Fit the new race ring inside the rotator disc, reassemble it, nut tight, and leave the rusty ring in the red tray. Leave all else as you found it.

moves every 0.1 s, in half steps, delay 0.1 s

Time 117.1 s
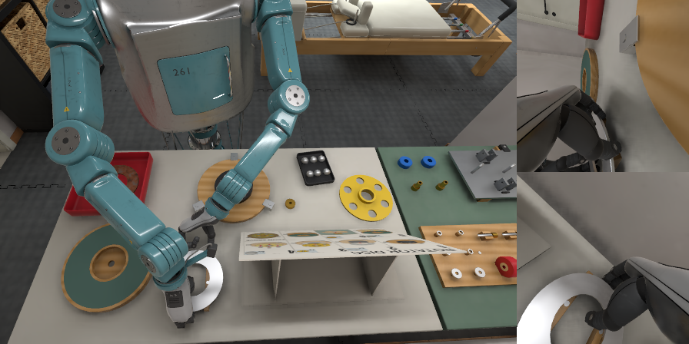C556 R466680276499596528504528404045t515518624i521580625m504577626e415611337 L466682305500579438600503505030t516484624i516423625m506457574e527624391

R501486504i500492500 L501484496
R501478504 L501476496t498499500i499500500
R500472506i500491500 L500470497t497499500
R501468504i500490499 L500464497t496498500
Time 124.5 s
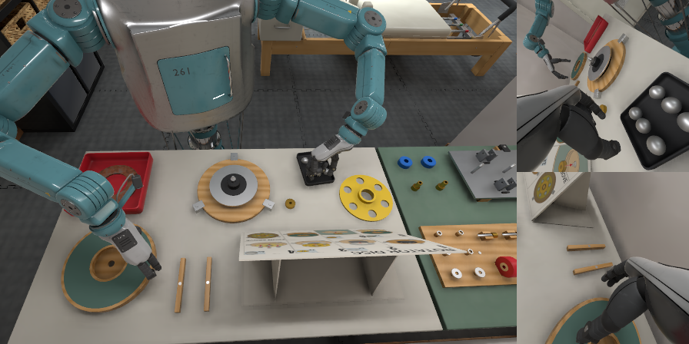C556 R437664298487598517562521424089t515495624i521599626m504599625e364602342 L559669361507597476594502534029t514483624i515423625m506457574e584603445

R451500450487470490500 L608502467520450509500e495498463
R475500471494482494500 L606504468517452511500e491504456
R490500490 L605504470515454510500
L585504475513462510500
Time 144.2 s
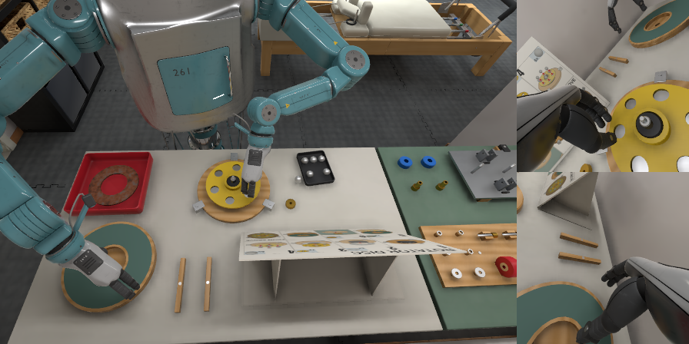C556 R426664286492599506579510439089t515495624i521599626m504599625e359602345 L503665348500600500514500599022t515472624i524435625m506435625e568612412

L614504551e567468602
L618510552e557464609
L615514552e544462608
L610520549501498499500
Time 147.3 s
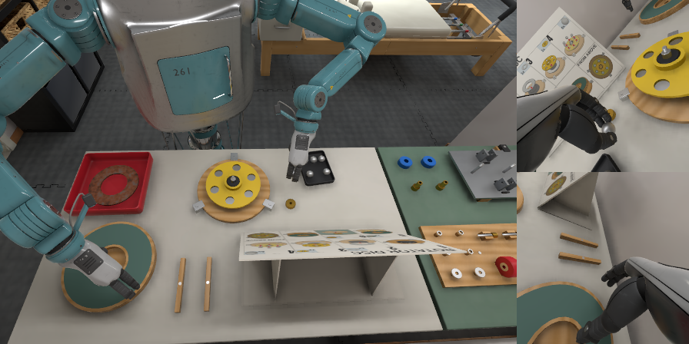C556 R427664286492599506579510439089t515495624i521599626m504599625e359602345 L531666361500600500513500599018t515470624i523437625m507436626e583604438

L382490445500504500500i500504499m500506498
L394504452
L413522462
L449536480
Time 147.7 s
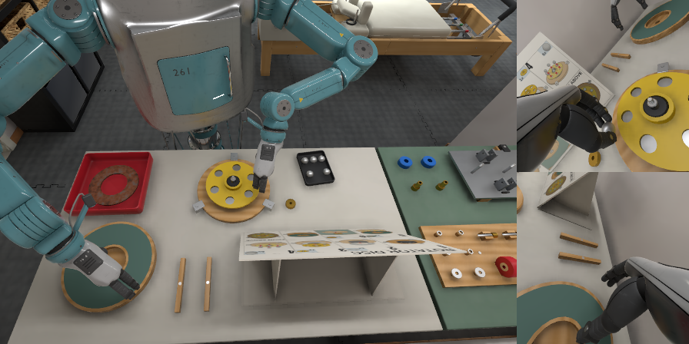C556 R426664286492599506579510439089t515495624i521599626m504599625e359602345 L508665350500600500515500599017t515469624i524438625m507436626e572610416

L480540491497506500500
L490528490497528500500
L483510483500552500500e503472486
L476498479500562500500e500458475
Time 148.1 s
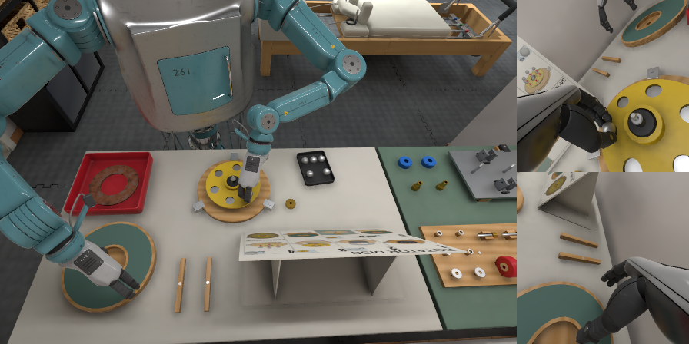C556 R427664286492599506579510439089t515495624i521599626m504599625e359602345 L500672346500600500523500597017t515469624i524438625m507436626e566614411

L472498483500564500500e493460470
L472500486499562501500e488462467
L472500486499562501500e481466463
L470500487500564500500e473478464
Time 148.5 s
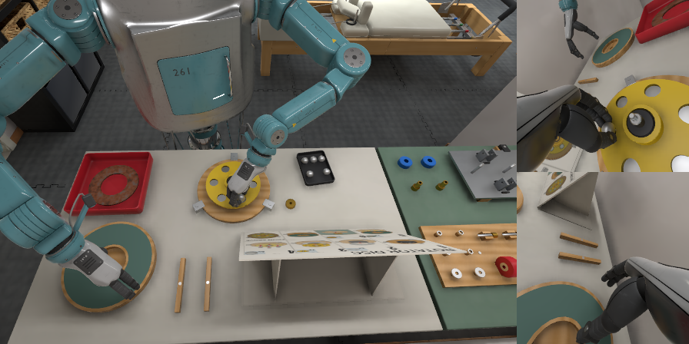C556 R427664286492599506579510439089t515495624i521599626m504599625e359602345 L495672343500600500563500577017t515469624i524438625m507436626e565606405

L470500493500560500500
L479500498500540500500
hold
Lt501492498i499502499
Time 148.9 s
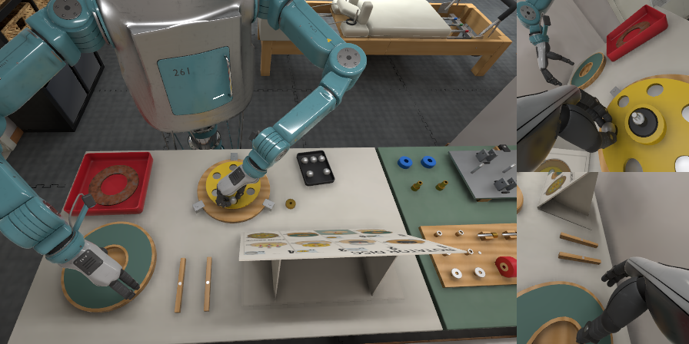C556 R426664286492599506579510439089t515495624i521599626m504599625e359602345 L490672341500600500587500549017t515469624i524438625m507436626e560604399

Lt500493498m499505498
hold
Lt500497499i500501500m500503499
L500500500500502500500t500499500m501500500
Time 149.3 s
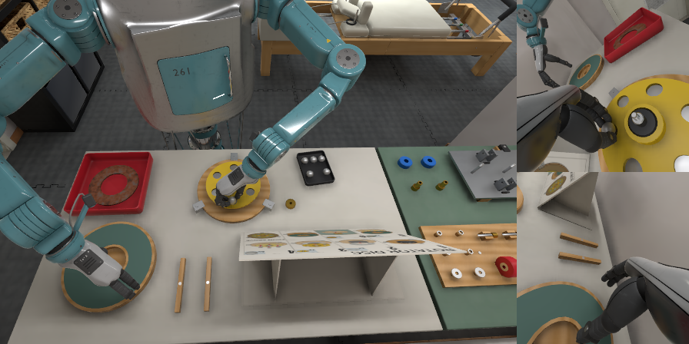C556 R427664286492599506579510439089t515495624i521599626m504599625e359602345 L489672341500600500589500546017t515469624i523437625m506436626e560604399

L500486500t500501500i500499500m501499500
L500462500500500500500t500501500i500498500m500498500
L523454509500486500500t500502500i500497500m500497500
L561466527500466500500t500507500i500493500m500493500e558464547
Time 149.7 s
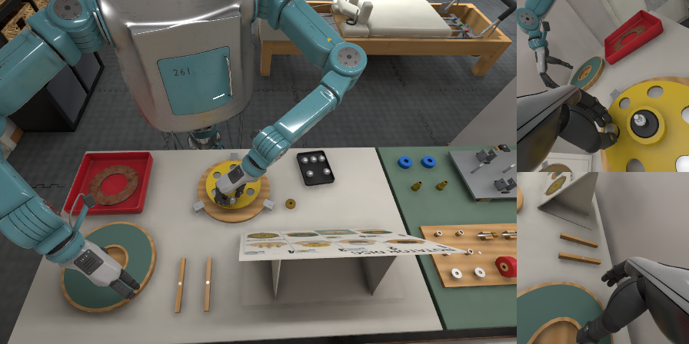C556 R427664286492599506579510439089t515495624i521599626m504599625e359602345 L489668341500600500589500546019t515470624i524437625m507435626e560602399

L592484542500448500500m500495500e574472576
L604498549499440501500e574490595
L608506551501438501500e564502602
L610508552501436501500i500499500e553508605
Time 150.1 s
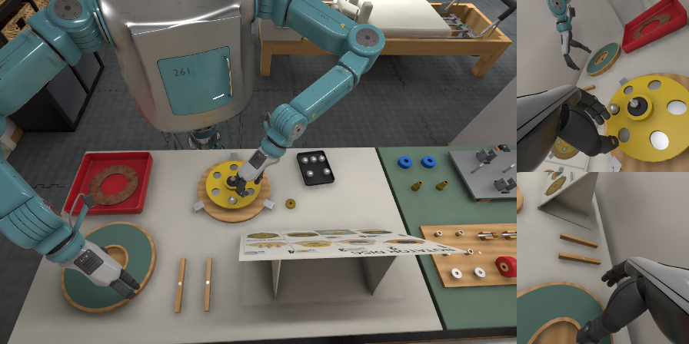C556 R427664286492599506579510439089t515495624i521599626m504599625e359602345 L505664348500600499570501572032t515476624i524430625m507429626e574597413

L610506549501436501500
L611508551501436501500
L610508549501438499500
L608508551501438499500
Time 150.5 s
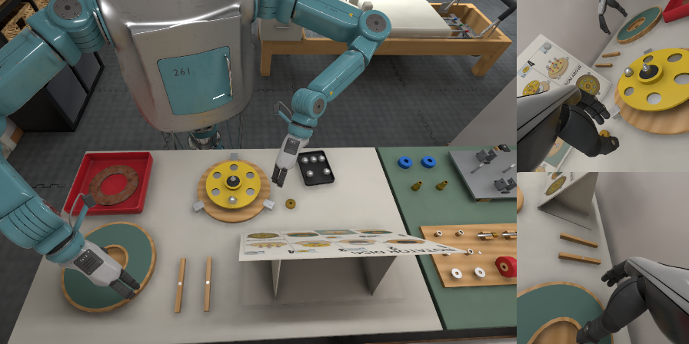C556 R427664286492599506579510439089t515495624i521599626m504599625e359602345 L528665359499600499530501595033t515477624i524429625m507429626e583599435

L600510548501442499500
L584514540500452500500
L556514526500468500500
L527508510501484499500
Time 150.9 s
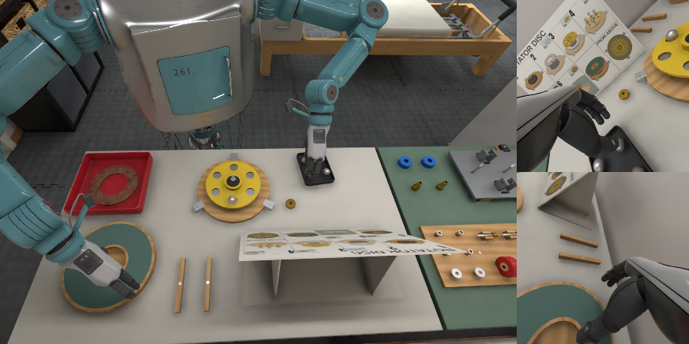C556 R427664286492599506579510439089t515495624i521599626m504599625e359602345 L549667369499600499490501599033t515477624i524429625m507429626e586598452

L507502501
hold
hold
L494518500e500500489
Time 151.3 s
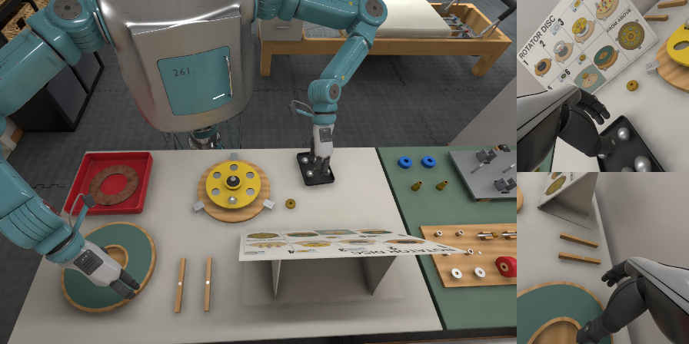C556 R426664286492599506579510439089t515495624i521599626m504599625e359602345 L553668370500600500483500599033t515477624i524429625m507429626e586598454

L490536498e499510484
L492542497
L496542499
L499536501
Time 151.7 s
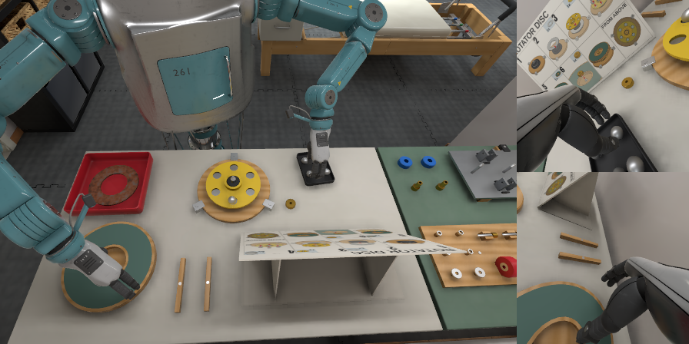C556 R427664286492599506579510439089t515495624i521599626m504599625e359602345 L551673370500600500483500599033t515477624i524429625m507429626e585600452

L499528501
L499516501
hold
hold
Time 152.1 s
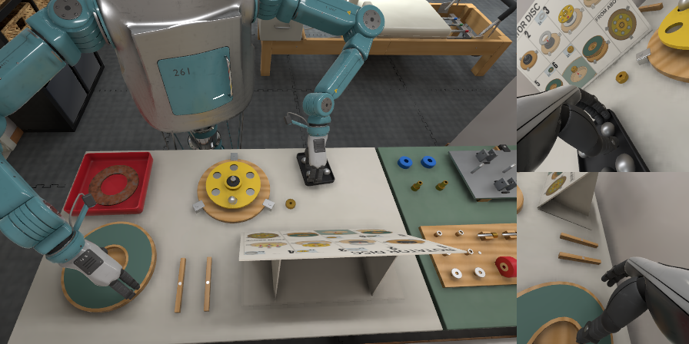C556 R427664286492599506579510439089t515495624i521599626m504599625e359602345 L551680370500600500483500599033t515477624i524429625m507429626e585603450

hold
Lt500495500i500505500m500506499
Li500510500
Lt500495500i500504500m500506500
Lt500495500i500505500m500505500
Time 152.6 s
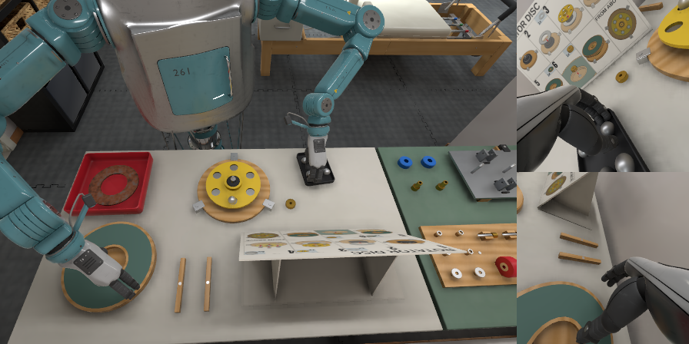C556 R427664286492599506579510439089t515495624i521599626m504599625e359602345 L551680370500600500483500599026t515474624i524433625m507433625e585603451

Lt500496500m500504500
Lt500499500i500500501m500501500
Lt500496499i500501500m500502499
Lt500491497i499503499m499504498
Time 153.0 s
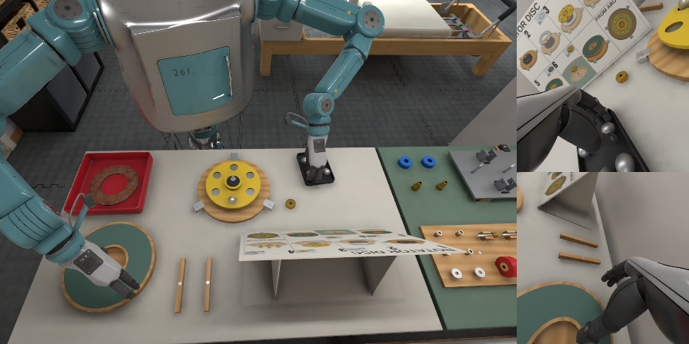C556 R427664286492599506579510439089t515495624i521599626m504599625e359602345 L551680370500600500483500599020t515472625i524437626m507436626e585603451

Lt501490497i499504498m499505498
hold
L500484500t500490498i500505499m500507498
L499456499
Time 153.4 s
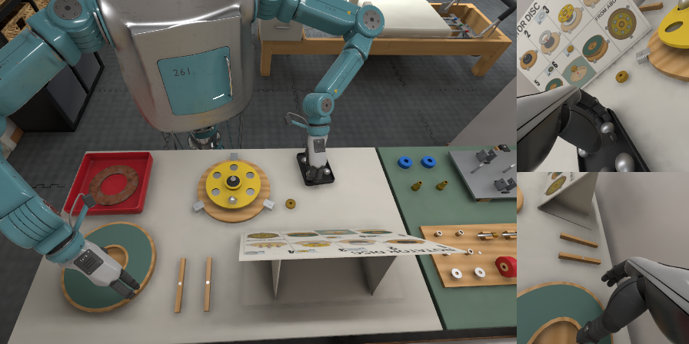C556 R427664286492599506579510439089t515495624i521599626m504599625e359602345 L551680370500600500483500599018t516470624i523437625m506436625e585603451

L483440491500502500500
L454446478500506500500
L425466467500510500500
L410482460500510500500e487518421
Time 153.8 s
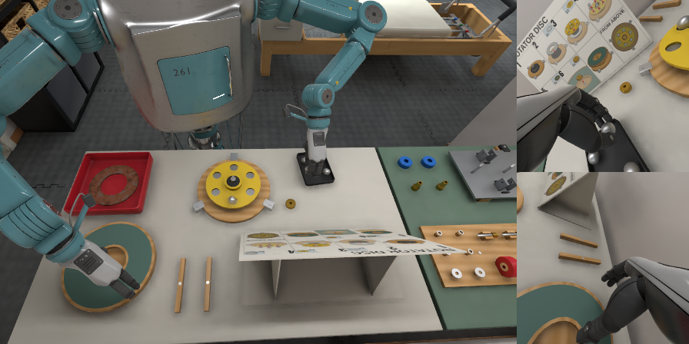C556 R427664286492599506579510439089t515495624i521599626m504599625e359602345 L549672369500600500484500599018t515470625i524438625m506437626e585601449

L406490458500510500500e478520412
L403492458500512500500e470522409
L403494458499512501500e461526412
L403494458499512501500e456522412
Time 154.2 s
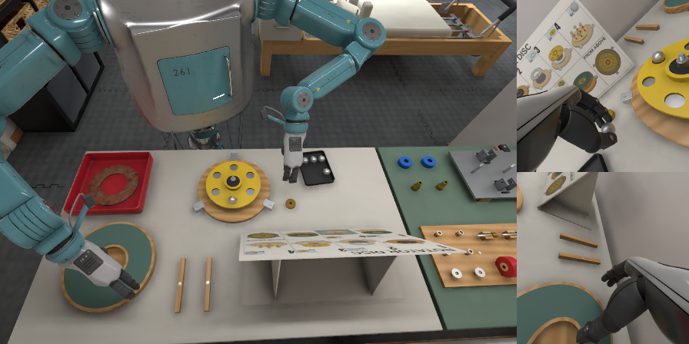C556 R427664286492599506579510439089t515495624i521599626m504599625e359601345 L528668360500600500493500600018t515470625i524438625m506437626e581605432

L403494458500510500500e451518413
L404496459500510500500e444516417
L424508468500508500500
L459530484
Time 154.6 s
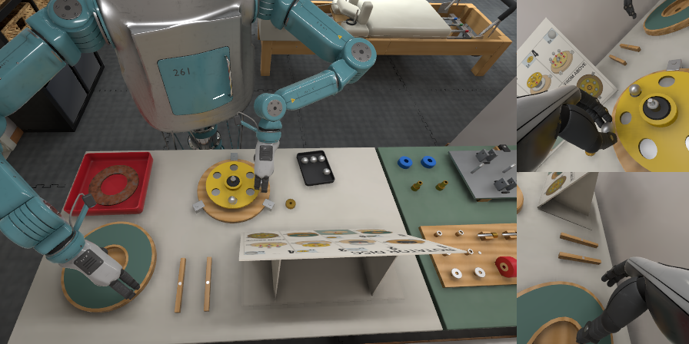C556 R427664286492599506579510439089t515495624i521599626m504599625e359602345 L507667351500600500500500600018t515470625i524438625m506437626e570609413

L483534489499518501500
L486520480499546501500
L479504476500568500500
L472500477500574500500e500454475
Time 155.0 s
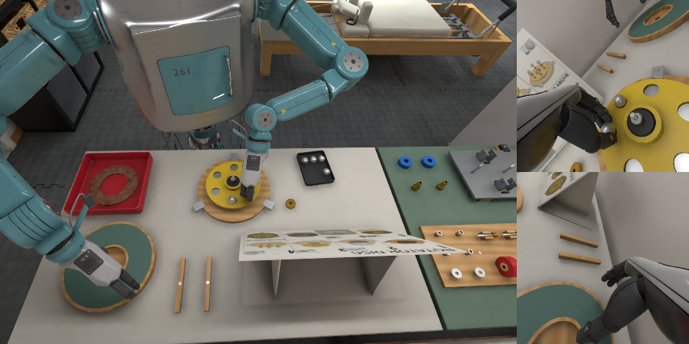C556 R427664286492599506579510439089t515495624i521599626m504599625e359601345 L501672347500600500517500599018t515470625i524438625m506437626e567611410

L469498480500572500500
L469498480499572501500
L468500484499572501500
L468500487500570500500
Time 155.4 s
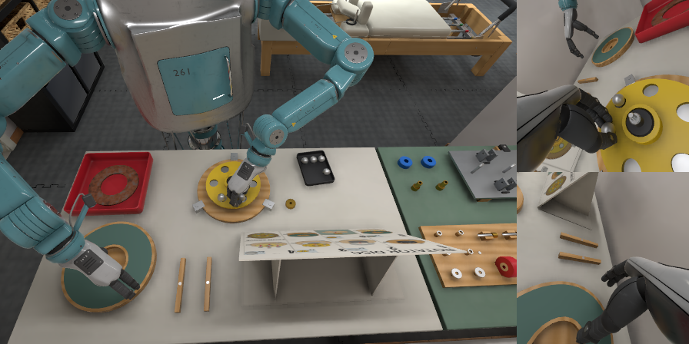C556 R427664286492599506579510439089t515495624i521599626m504599625e359602345 L495672343500600501564499577018t515470625i524439625m506437626e565601403

L470500493500558500500
L483500497499532501500
hold
hold
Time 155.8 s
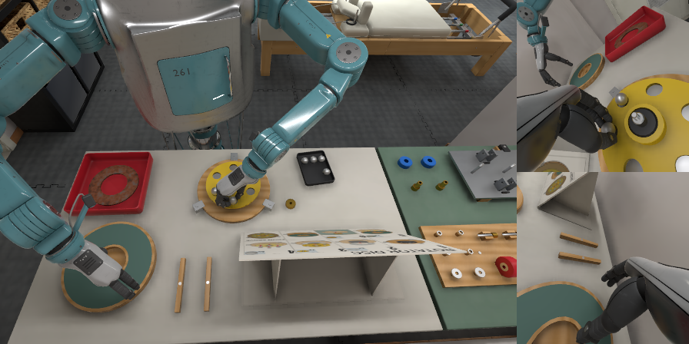C556 R426664286492599506579510439089t515495624i521599626m504599625e359602345 L489672341500600500588500547018t515470625i524439625m506437626e559599397

hold
L500500500500502500500t500491498i499503499m500505498
L500496500t500497499i500501500m500502499
L500474500t500501500i500499500m500499500
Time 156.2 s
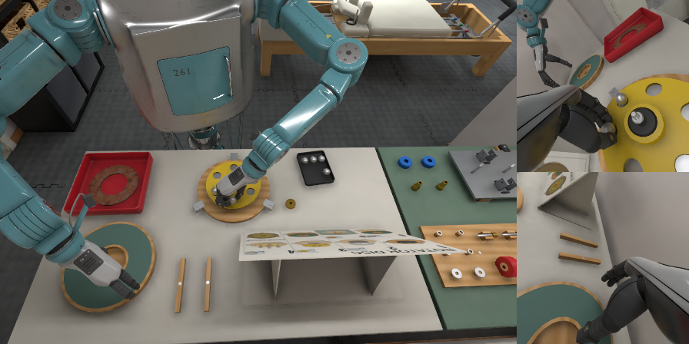C556 R427664286492599506579510439089t515495624i521599626m504599625e359602345 L489672341500600500589500546018t515470625i524439625m506437626e560599397

L507452504500496500500t500501500i500499500m500499500
L542456517500482500500t500502500i500498500m500498500
L579474532500466500500t500504500i500495500m500496500
L604492543501456501500t500506500i500492500m500493500e571472578
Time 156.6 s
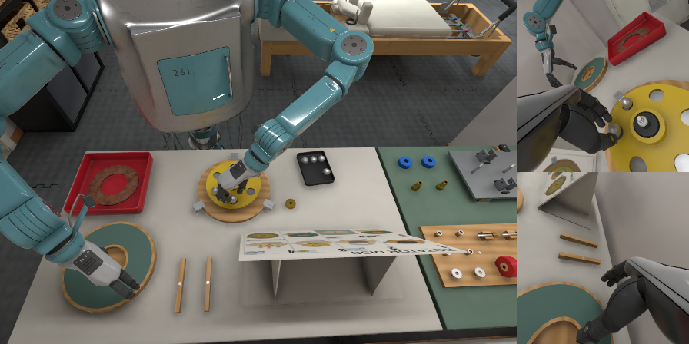C556 R426664286492599506579510439089t515495624i521599626m504599625e359602345 L492665342500600499587500550020t515472625i524437625m506436626e564594400

L610502546501454501500
L613506546501454499500
L613506546501452499500
L613506546500452500500
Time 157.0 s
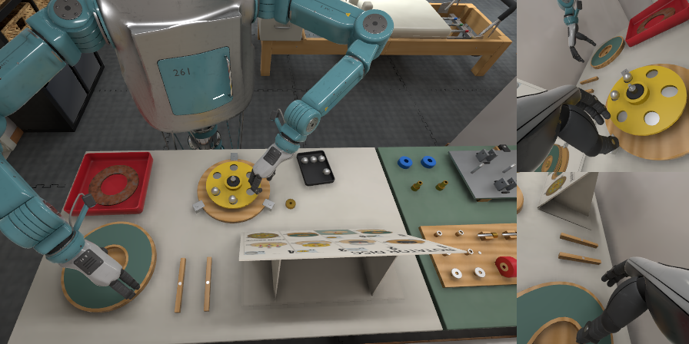C556 R427664286492599506579510439089t515495624i521599626m504599625e359602345 L512664350499600499569501572032t515477625i524430625m506429626e578591418

L613506546501452501500
L614506545503452500500e525496596
L614506545501452499500e516492591
L614506545501454499500
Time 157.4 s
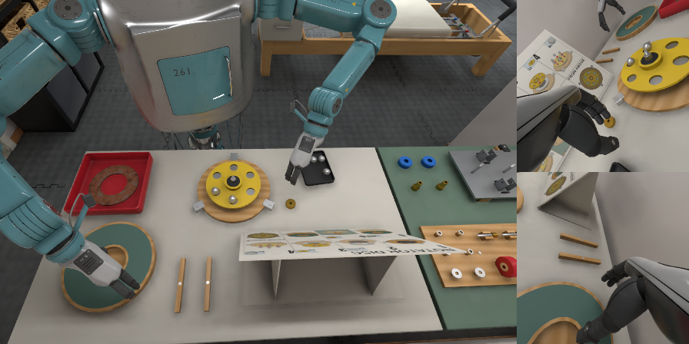C556 R427664286492599506579510439089t515495624i521599626m504599625e359602345 L539665361499600500536500593033t515477625i524429625m506429626e585592440

L610508546500454500500
L597512539500460500500
L576514532501468499500
L545510517501482499500
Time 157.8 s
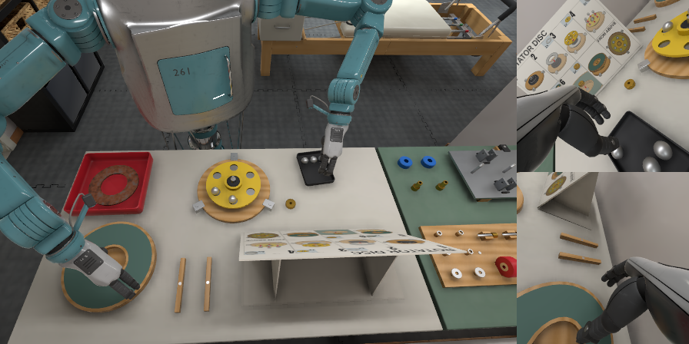C556 R427664286492599506579510439089t515495624i521599626m504599625e359602345 L559667369499600500507500600033t515477625i524429625m506429626e587591457

L517504506
hold
hold
L494518500
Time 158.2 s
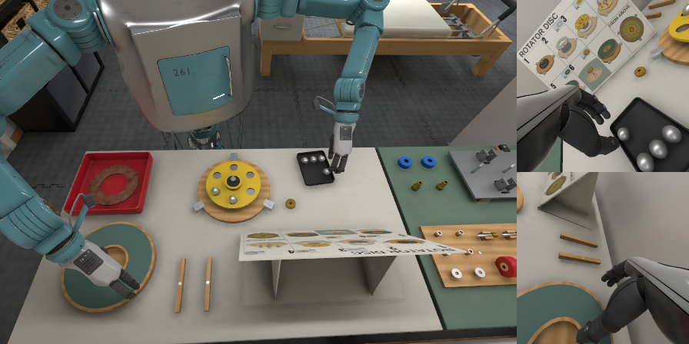C556 R427664286492599506579510439089t515495624i521599626m504599625e359602345 L567668373500600500496500600033t515477625i524429625m506429626e586591460

L492536500
L492544500
L497540500
L499534501
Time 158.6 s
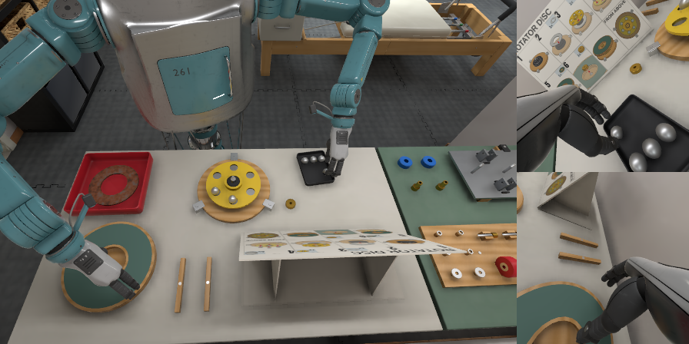C556 R427664286492599506579510439089t515495624i521599626m504599625e359602345 L565674372500600500496500600033t515477625i524429625m506429626e586593458

L500526500
L500516500
hold
hold
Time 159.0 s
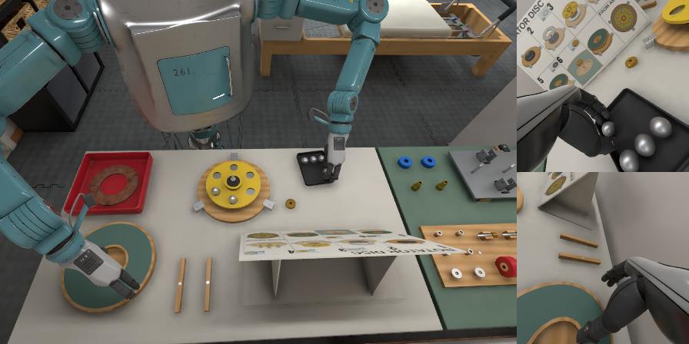C556 R427664286492599506579510439089t515495624i521599626m504599625e359602345 L565680373500600500496500600033t515477625i524429625m506429626e586596456

hold
Lt500493500i500505500m500506500
hold
Li500506500m500506500
Lt500495500i500506500m500506500
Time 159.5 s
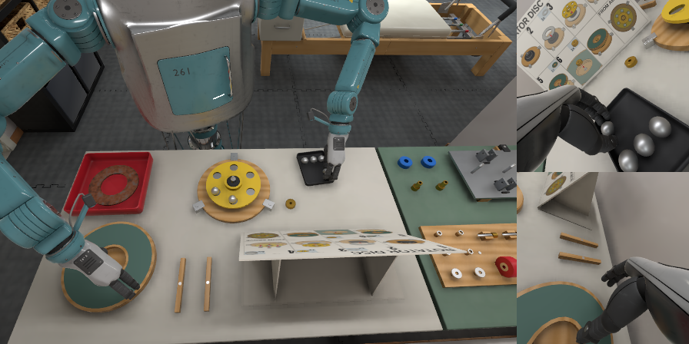C556 R427664286492599506579510439089t515495624i521599626m504599625e359602345 L565680373500600500496500600025t515473625i524433626m506433626e586596456

Lt500497499i499502499m500502499
Lt500494498i499502499m500503498
Lt501491497i499502499m500504498
hold
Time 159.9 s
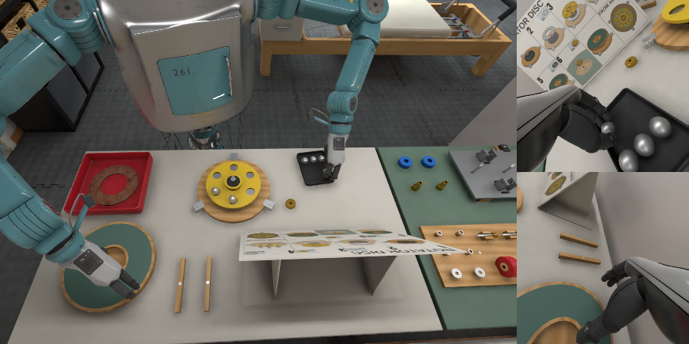C556 R427664286492599506579510439089t515495624i521599626m504599625e359602345 L565680373500600500496500600020t515471624i524436625m506435625e586596456

L500486500t500492498i500504499m500505498
L500460500t500492498
L486444494
L462448484i499504499e503482489
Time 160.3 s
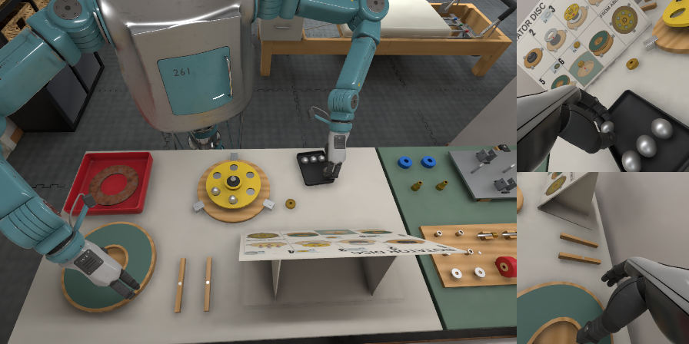C556 R427664286492599506579510439089t515495624i521599626m504599625e359602345 L565678373500600500496500600018t516469624i524436625m507435625e586594458

L437464475500502500500
L418480468t500491498
L411492467500502500500
L408496467500504500500
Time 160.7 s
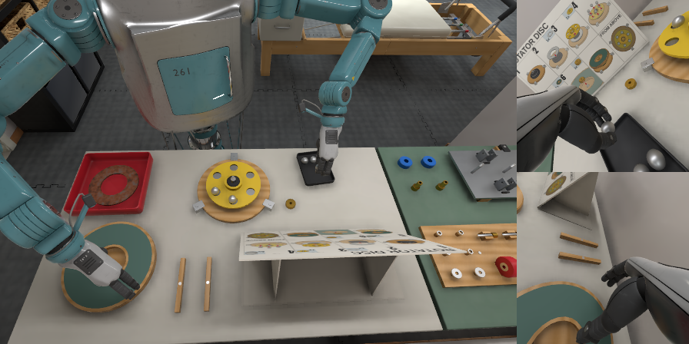C556 R427664286492599506579510439089t515495624i521599626m504599625e359602345 L554669368500600500497500600018t515469624i524437625m507436625e586593452

L408496467
L407496465e481518418
L407496465499502501500e474516413
L408496467500504500500
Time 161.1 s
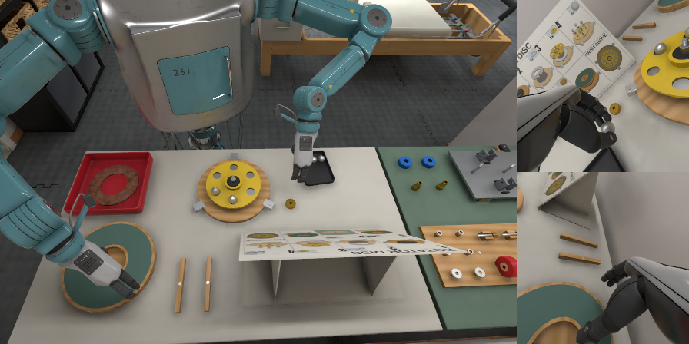C556 R427664286492599506579510439089t515495624i521599626m504599625e359601345 L535668361500600500499500600018t515469624i524436625m507436625e584598436

L410496465500504500500
L410494465
L411498467499502501500
L413502468500504500500e446516425
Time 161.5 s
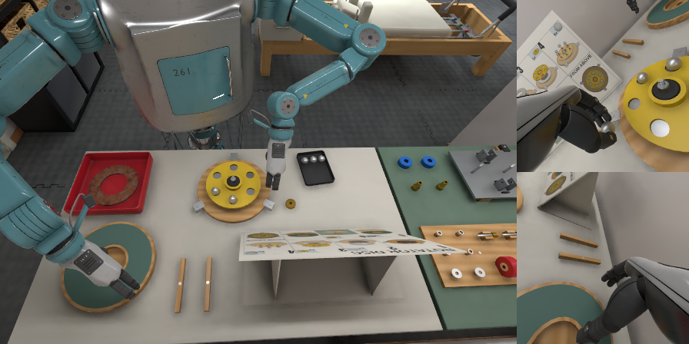C556 R427664286492599506579510439089t515495624i521599626m504599625e359602345 L516667354500600500501500600018t515469624i524436625m507436625e576602418

L431514475e452516443
L465528487e471520473
L486530491499516501500e492510494
L486516483499546501500
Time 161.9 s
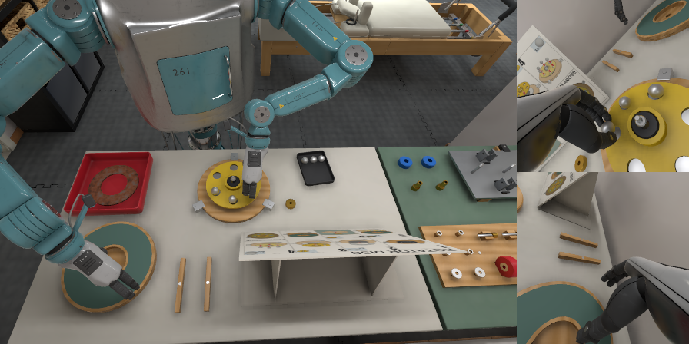C556 R426664286492599506579510439089t515495624i521599626m504599625e359601345 L502669349500600500503500600018t515469624i524436625m507436625e567606407

L479504476500566500500
L472500477500572500500
L469500480500572500500
L469500483500572500500
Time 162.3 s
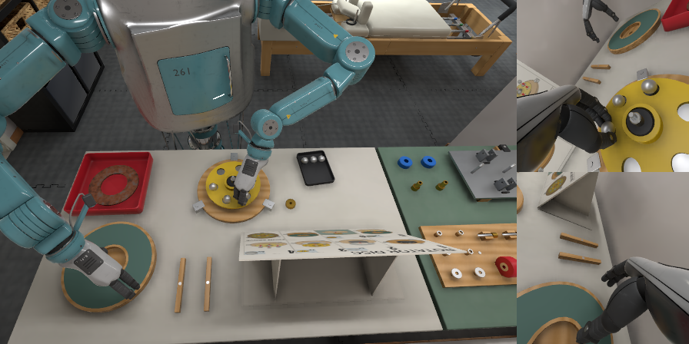C556 R427664286492599506579510439089t515495624i521599626m504599625e359602345 L498672345501600500542499591018t515469624i524437625m507436625e566601405

L470500484500570500500
L472500486499564501500
L473500490499556501500
L480500497499536501500
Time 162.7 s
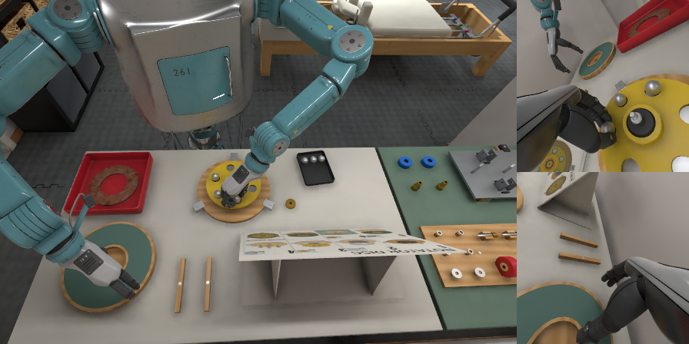C556 R426664286492599506579510439089t515495624i521599626m504599625e359602345 L492672341501600500580499560018t515469624i524437625m507436625e560591396

hold
L499500501500504500500
hold
hold
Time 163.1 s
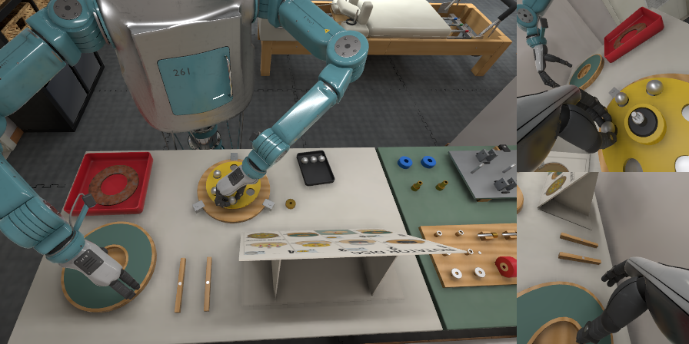C556 R427664286492599506579510439089t515495624i521599626m504599625e359602345 L489672341500600500589500546018t515469624i524437625m507436625e558594395

hold
Lt500495498i500502499m500503499
L500496500500502500500t500499500i500501500m500501500
L500476500500500500500t500501500i500499500m500499500
L507456504500496500500t500501500i500498500m500498500
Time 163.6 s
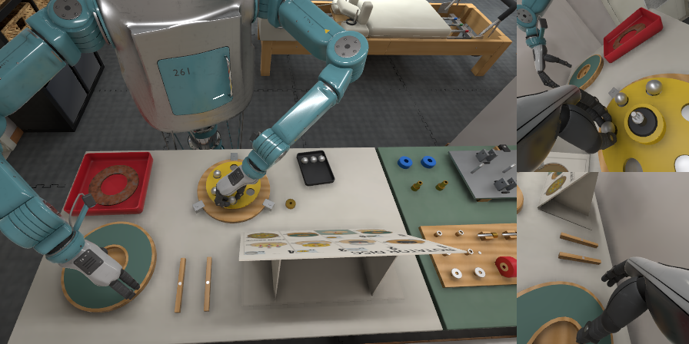C556 R427664286492599506579510439089t515495624i521599626m504599625e359602345 L489672341500600500589500545019t515470624i524437625m507436625e558594395

L535456524500486500500t500502500i500497500m500497500
L569472545500474500500t500506500i500494500m500494500
L590490557500468500500t500506500
L596500563501464501500m500497500
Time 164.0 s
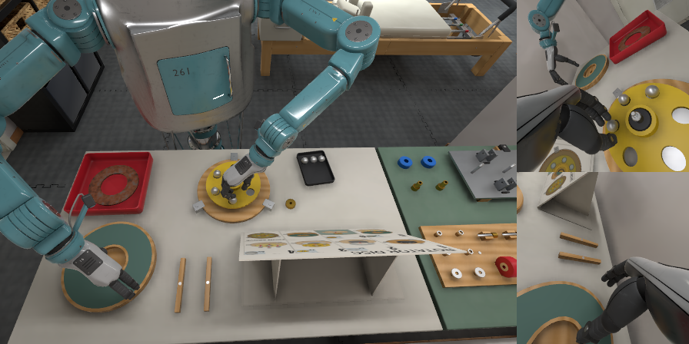C556 R426664286492599506579510439089t515495624i521599626m504599625e359602345 L494665344500600500586500552023t515472624i524434625m507433625e565586401

L598504566503464500500
L600506565501464499500
L600506565500464500500i500499500e550504611
L600506565500462500500
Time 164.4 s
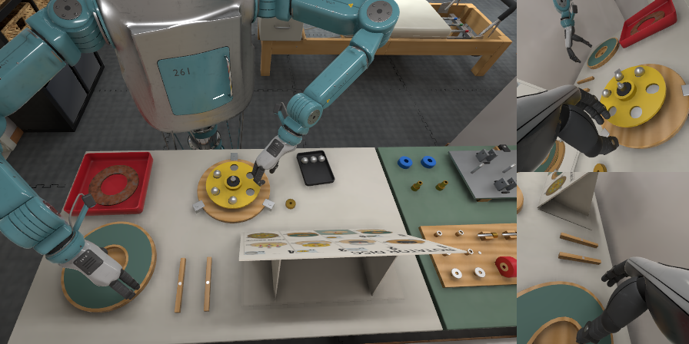C556 R427664286492599506579510439089t515495624i521599626m504599625e359602345 L517665359500600500567500574032t515477624i524430625m507429625e580585422

L600506565501462499500
L600506565503464500500
L601506563501464499500
L600506562501464499500
